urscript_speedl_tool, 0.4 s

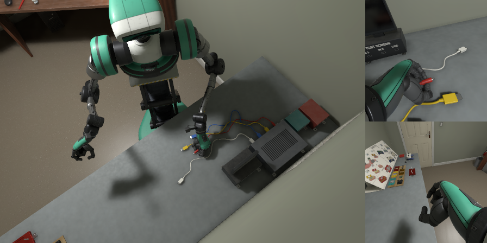R -549 1223 309, 11 76 -64, -99 1 -16, 14, tips 18 27 106, 17 68 108, 6 43 74, -10 40 66, -21 39 60. L -1 1468 409, -39 87 -30, -62 0 79, 5, tips 18 -30 107, 18 -58 108, 6 -43 74, -10 -40 66, -21 -39 59. Base. Camera 1465, -5 92 38, 100 6 0

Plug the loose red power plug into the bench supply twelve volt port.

speedl(in_tool([0.000, 0.000, 0.000, 0.00, 0.00, 0.00]), a=5) # right
rq_move(218) # right
set_thumb([0.000, 0.000, 0.000]) # right
set_index([0.000, 0.000, 0.000]) # right
set_middle([0.000, 0.000, 0.000]) # right
set_ring([0.000, 0.000, 0.000]) # right
set_little([0.000, 0.000, 0.000]) # right
speedl(in_tool([0.000, 0.000, 0.000, 0.00, 0.00, 0.00]), a=5) # left
rq_move(255) # left
set_thumb([0.002, -0.006, -0.004]) # left
set_index([0.003, 0.009, -0.006]) # left
set_middle([0.000, 0.000, -0.003]) # left
set_ring([0.000, 0.000, 0.000]) # left
set_little([-0.001, 0.000, -0.003]) # left
set_base([0.000, 0.000, 0.000])
